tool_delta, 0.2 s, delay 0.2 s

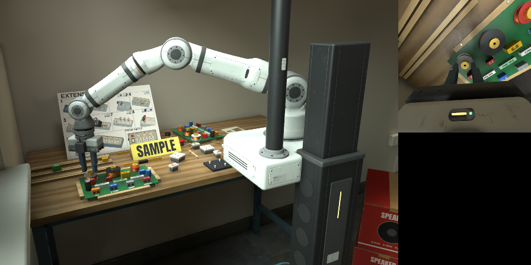R -405 486 1095, 1 100 0, 98 0 -18, 30. Base. Camera 544, -1 31 95, 100 2 0

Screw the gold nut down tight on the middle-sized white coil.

R500501431500500500540 B500500500
